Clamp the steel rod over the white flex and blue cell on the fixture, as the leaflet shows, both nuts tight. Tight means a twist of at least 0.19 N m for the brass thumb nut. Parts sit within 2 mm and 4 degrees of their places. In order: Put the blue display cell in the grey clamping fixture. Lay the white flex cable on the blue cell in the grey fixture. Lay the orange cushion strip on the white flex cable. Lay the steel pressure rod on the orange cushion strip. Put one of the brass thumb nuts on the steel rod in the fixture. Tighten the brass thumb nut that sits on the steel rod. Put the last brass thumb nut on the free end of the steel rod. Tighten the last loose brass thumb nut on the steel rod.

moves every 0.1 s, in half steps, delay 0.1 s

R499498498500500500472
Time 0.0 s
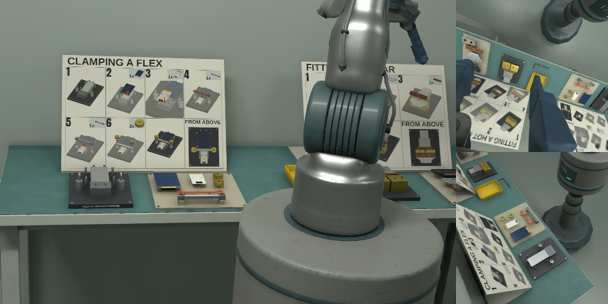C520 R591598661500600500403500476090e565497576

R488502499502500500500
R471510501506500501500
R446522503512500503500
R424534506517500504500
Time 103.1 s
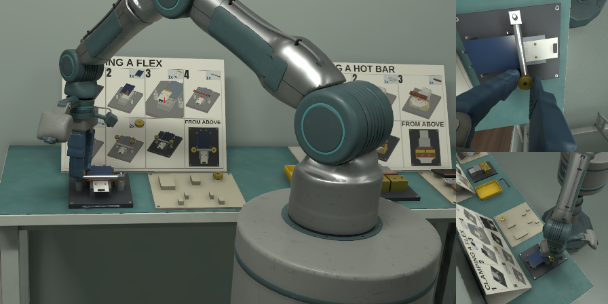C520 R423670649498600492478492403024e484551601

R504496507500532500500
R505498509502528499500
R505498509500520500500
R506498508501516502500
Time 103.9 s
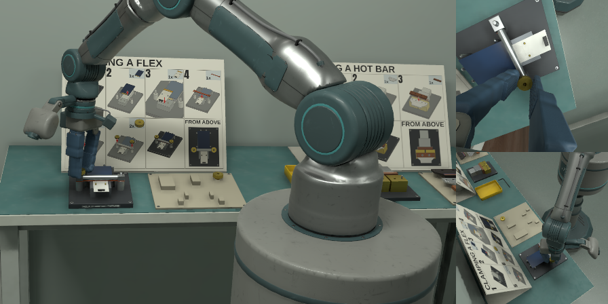C520 R423670649496600492452491413025e484551602

R505498509501512502500
R505498509500512500500
R505498508500514500500
R507498510502514499500
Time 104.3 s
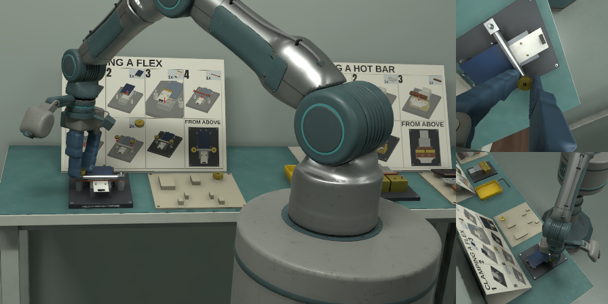C520 R423670649495600492445491417025e484551602

R507498510503514500500
R507498510503522500500
R506498511501532502500
R506498510500536500500
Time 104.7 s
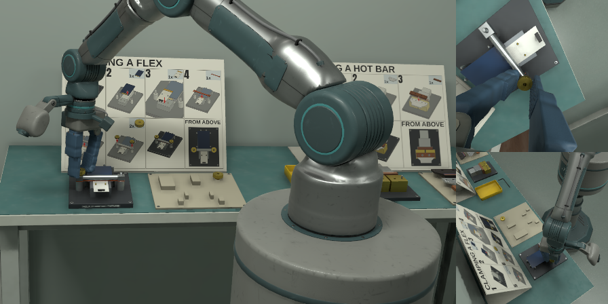C520 R422670649494600493436491424024e484550602

R507498510500536500500
R507498510501538499500
R508498509501536498500
R508498506503526500500
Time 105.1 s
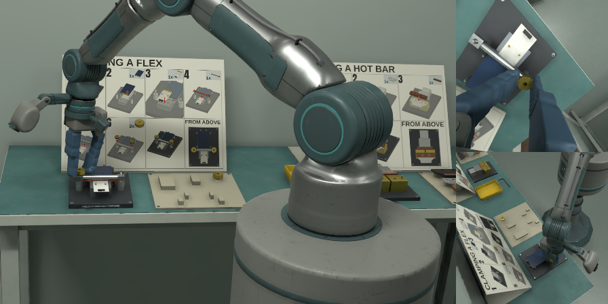C520 R422670650493600494419491442024e485550601

R508498505502514501500
R508498502
R506498501500504500500
R504498500500504500500
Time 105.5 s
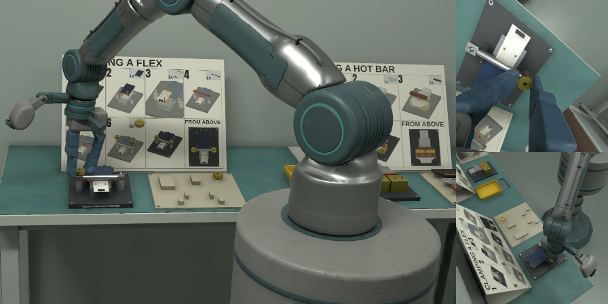C520 R421670650492600496413491452024e485549601

R504498500500504500500
hold
R504498500501502498500
hold
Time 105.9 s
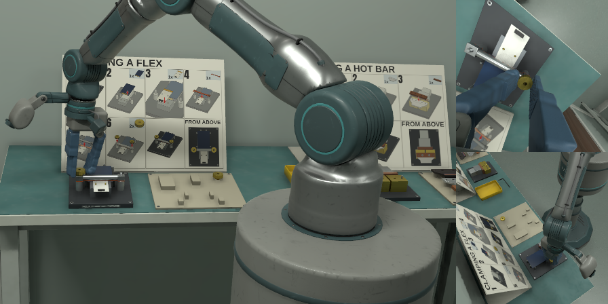C520 R421670650492600496412491454025e485549601

hold
R506498501500504500500
R510498503500510500500
R511498506500516500500
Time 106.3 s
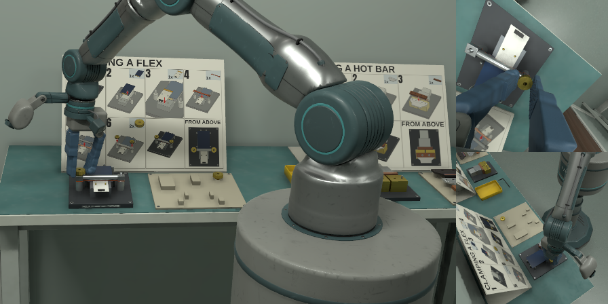C520 R421670650492600496411491455025e485549601

R513498506500522500500
R513498506500528500500
R513498505500534500500
R511498506501534498500
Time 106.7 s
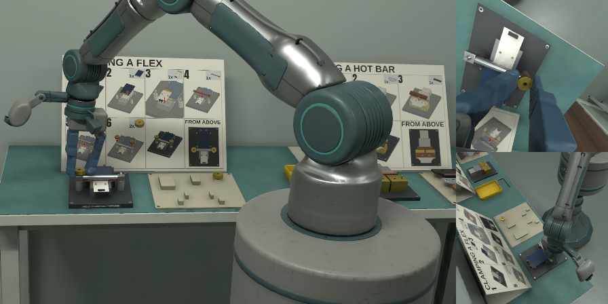C520 R421670651491600497407491465025e485548601

R511500505501530498500
R511500505500518498500
hold
hold
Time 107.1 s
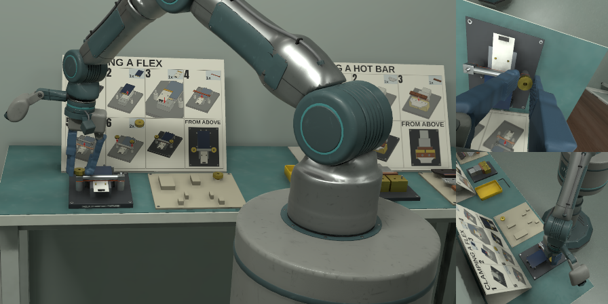C520 R421670651491600499401491486024e485548601

R516500502500508498500
R518500502500518498500
R520500502500528498500
R520500504500536498500
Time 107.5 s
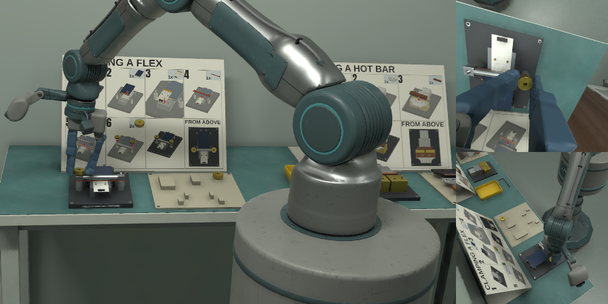C520 R421670651491600499401491491024e485548601

R522500503500538498500
R522500501500538498500
R522500500500538498500
R522500499499534496500
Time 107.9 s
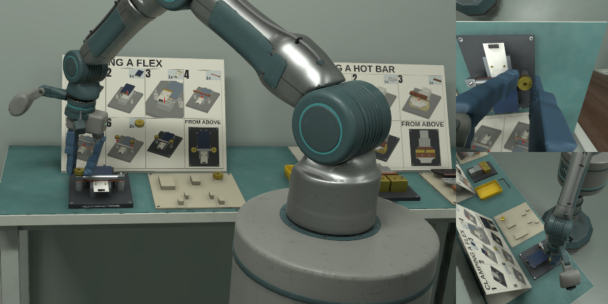C520 R421670652490599502402490516025e485547600

R522502497499522496500
hold
hold
R516502499499500496515
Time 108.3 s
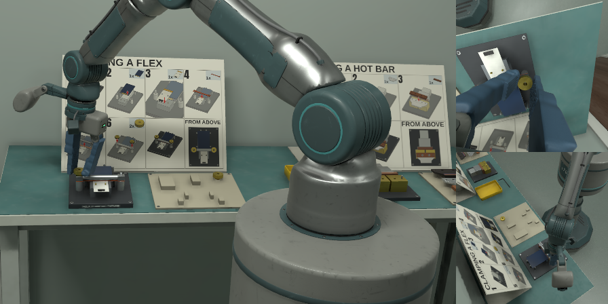C520 R421670653490599504406489531024e485546600

R513502500499500496508
R507502502
R504500501
R504484501
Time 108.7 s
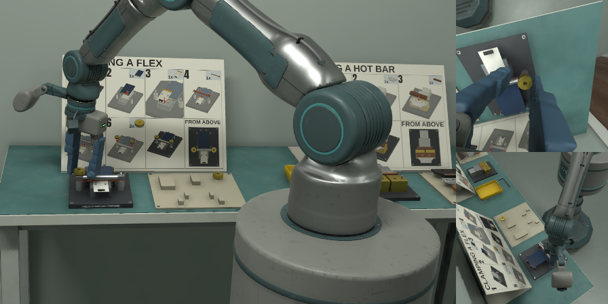C520 R421670653490599504406490532039e485547600

R509466503499496498500
R538458513499482496500
R571468525498468494500
R597484535498458494500
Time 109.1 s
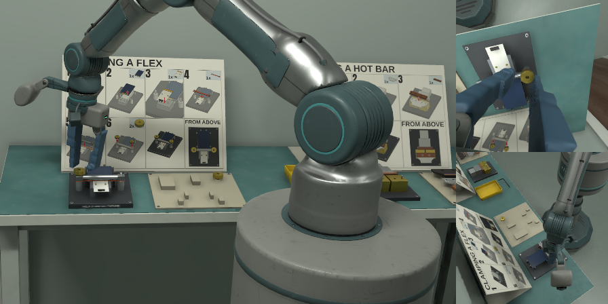C520 R424665654492600503404492527032e487544600

R608492539499456494500
R610496538497454494500
R610496539498454494500
R611498540498454496500
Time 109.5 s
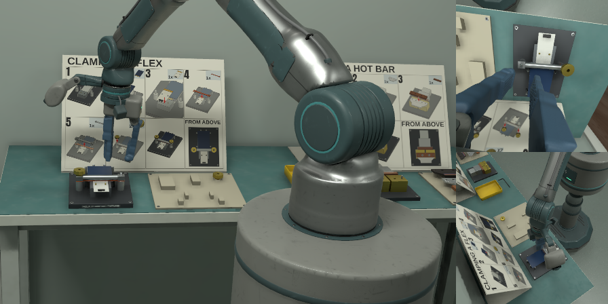C520 R444663662495600500400495497032e496539605

R610498539498456498500
R611496539498456498500
R609496540498456499500
R609498539498456499500
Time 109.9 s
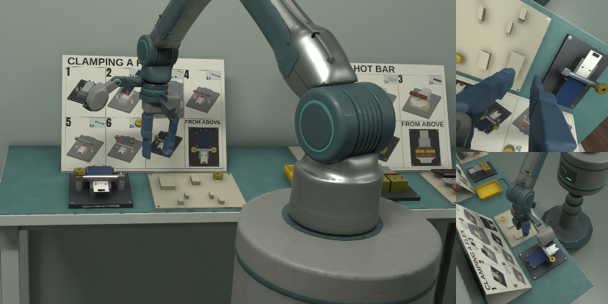C520 R465663671497600497406496466032e507536611

R609498540500456500500
R608502540502456501500
R607508538502458501500
R592522532502464501500
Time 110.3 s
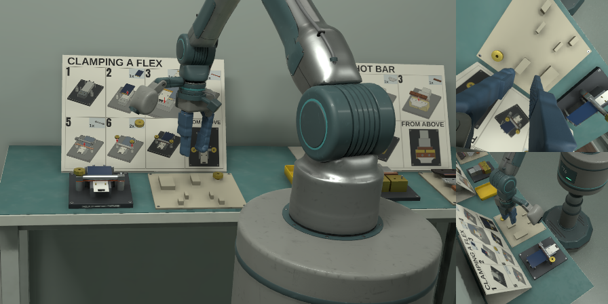C520 R485663678497600496419495441032e519534616

R572534526501472501500
R542540515501482499500
R521534506502492499500
R506520501
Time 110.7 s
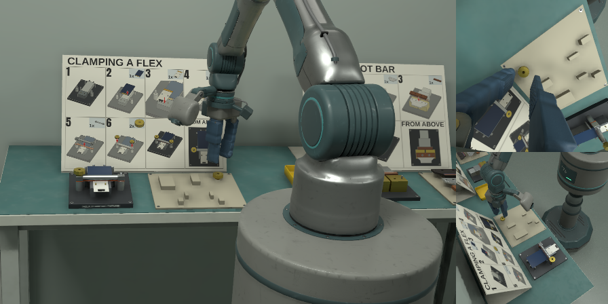C520 R502669684496600496435494424032e526538622

hold
hold
hold
hold
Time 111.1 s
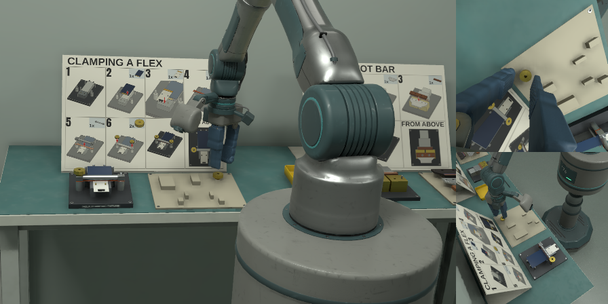C520 R503673685497600496437495423032e526540623

hold
R499498498
hold
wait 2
R500510497
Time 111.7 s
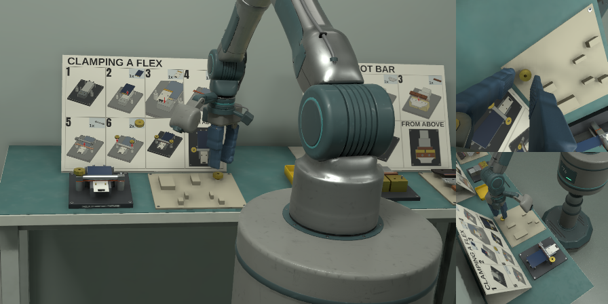C520 R503673685497600496437495423032e526540623

R500522497
R500528497
R500526497
R500522497
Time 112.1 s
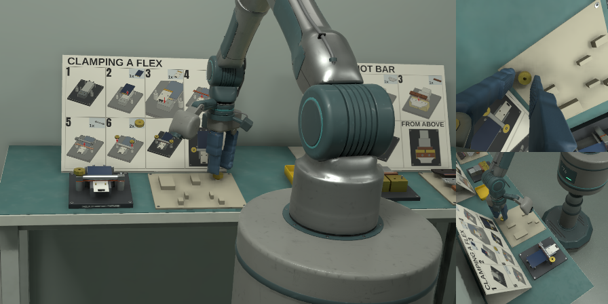C520 R503677685497600496437495423032e525543624

R500518497
R502512499
R502506499
hold
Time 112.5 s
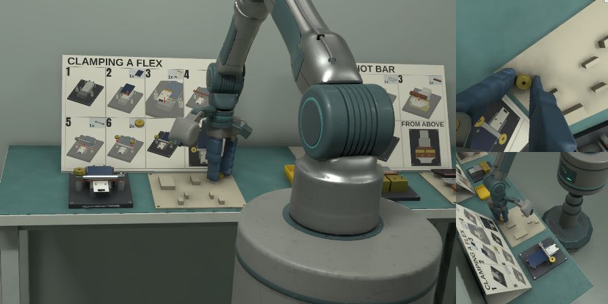C520 R503681685497600496437495423032e525545625

hold
hold
R502498499500500500482
hold
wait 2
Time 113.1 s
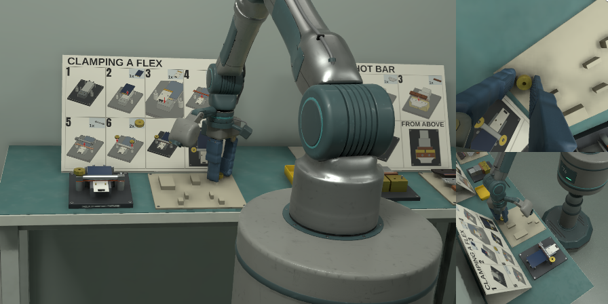C520 R503682685497600496437495423025e525546626

hold
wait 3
R500478497
R500458497
R500428497500498500500
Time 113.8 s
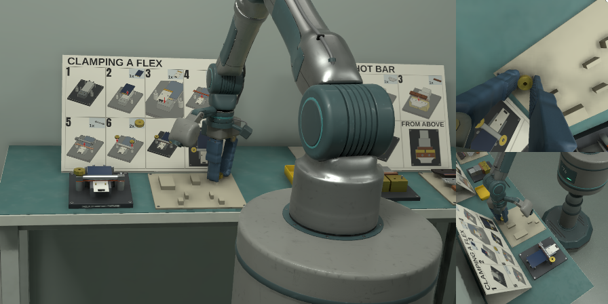C520 R503682685497600496437495423024e525545625

R495416494500492500500
R475424484500460500500
R454450473500426500500
R438476466502404499500
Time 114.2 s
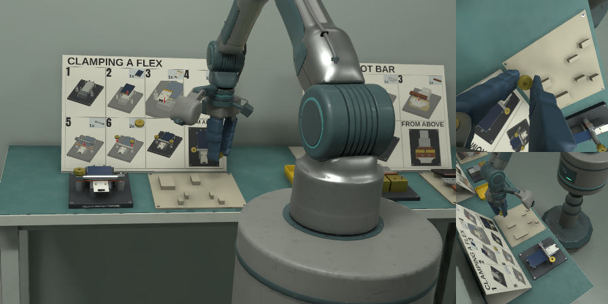C520 R501666684497600496445495416024e526535620

R436488465502400499500
R435494462500400500500
R436496464500400500500
R436498464500400500500
